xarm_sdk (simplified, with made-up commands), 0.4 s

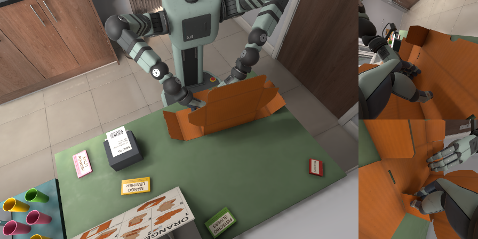R 584 -117 40, 53 -5 -85, -2 100 -7, 0, tips 12 34 104, 17 43 106, 4 43 105, -11 42 102. L 521 13 52, 31 1 -95, -4 100 -1, 51, tips 13 -9 105, 17 -71 106, 3 -75 105, -11 -74 102. Base. Camera 1023 -252 821, -51 5 -86, 24 97 -9
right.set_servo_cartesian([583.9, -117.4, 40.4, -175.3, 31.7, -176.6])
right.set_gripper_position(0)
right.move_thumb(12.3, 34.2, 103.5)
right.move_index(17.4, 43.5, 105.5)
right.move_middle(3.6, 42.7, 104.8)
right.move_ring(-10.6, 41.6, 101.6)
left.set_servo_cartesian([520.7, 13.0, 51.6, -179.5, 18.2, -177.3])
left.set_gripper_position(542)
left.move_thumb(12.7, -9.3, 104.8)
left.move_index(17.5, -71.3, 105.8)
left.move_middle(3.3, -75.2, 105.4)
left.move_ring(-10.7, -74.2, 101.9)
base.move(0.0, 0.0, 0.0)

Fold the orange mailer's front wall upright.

right.set_servo_cartesian([585.6, -121.1, 30.5, -175.0, 30.9, -177.0])
right.move_thumb(18.9, 72.3, 77.5)
right.move_index(15.4, 18.5, 91.3)
right.move_middle(4.6, 30.8, 97.8)
right.move_ring(-9.7, 36.8, 99.6)
left.set_servo_cartesian([502.1, 45.8, 91.4, -181.9, 24.0, -177.7])
left.set_gripper_position(256)
left.move_thumb(12.7, -22.7, 104.9)
left.move_index(17.6, -59.2, 105.8)
left.move_middle(3.3, -56.8, 105.4)
left.move_ring(-10.7, -55.6, 101.9)
base.move(0.0, 0.1, 0.0)
